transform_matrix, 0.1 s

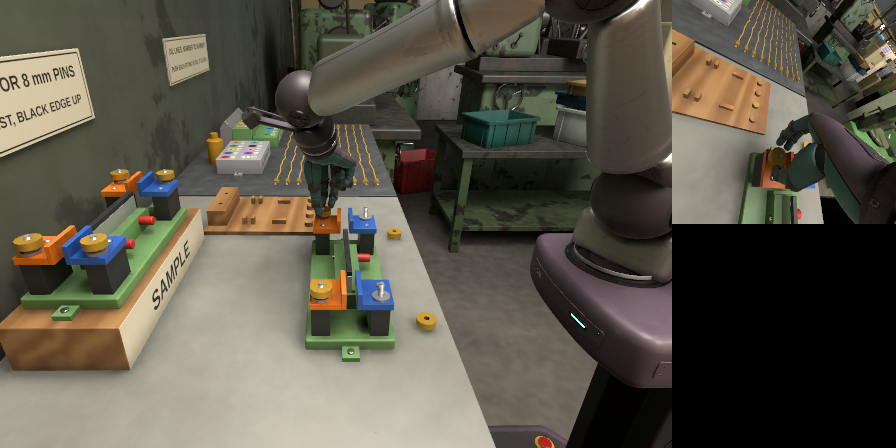R 507 -176 102, 0 0 -100, -36 -93 0, 29, tips 14 24 124, 24 68 126, 7 69 125, -10 43 56, -22 42 51. Base. Camera 502 531 408, -3 -90 -44, -100 2 1
matrix: 0.933 -0.359 0.000 0.507 -0.359 -0.933 0.003 -0.176 -0.002 -0.003 -1.000 0.102; gripper: 0.029; thumb: 0.014 0.024 0.124; index: 0.024 0.068 0.126; middle: 0.007 0.069 0.125; ring: -0.010 0.043 0.056; little: -0.022 0.042 0.051
base: 0.000 0.000 0.000

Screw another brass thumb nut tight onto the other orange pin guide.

matrix: 0.948 0.318 -0.003 0.506 0.318 -0.948 0.001 -0.174 -0.003 -0.002 -1.000 0.099; gripper: 0.031; thumb: 0.014 0.023 0.124; index: 0.024 0.070 0.126; ring: -0.010 0.041 0.059; little: -0.022 0.041 0.053
